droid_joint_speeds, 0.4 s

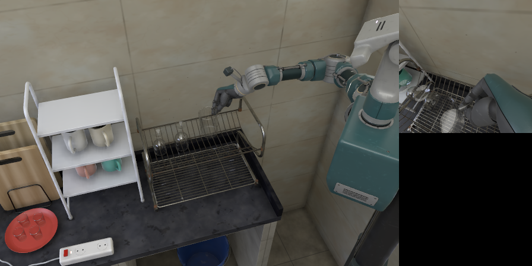R joints 52 58 -57 115 45 -67 110, 576 -162 346, 24 59 -77, 75 -61 -24, 0, tips 8 48 120, 18 44 123, 6 45 63, -10 43 56, -22 42 51. Torso joints 891. Camera 92 791 1275, 36 -62 -70, -87 -49 -2

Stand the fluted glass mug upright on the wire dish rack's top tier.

[-0.16, 0.02, -0.03, -0.10, -0.11, 0.21, -0.02, 1.00, 0.000, 0.000, 0.000, 0.000, 0.000, 0.000, 0.000, 0.000, 0.000, 0.000, 0.000, 0.000, 0.000, 0.000, 0.000, 0.000]
